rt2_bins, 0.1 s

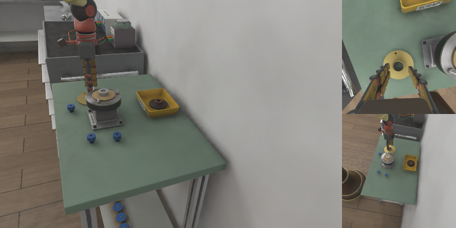R 578 391 57, -1 0 -100, 3 -100 0, 57. Camera 662 -508 507, 22 81 -54, 97 -21 9

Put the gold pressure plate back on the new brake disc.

0 129 129 123 128 128 128 145
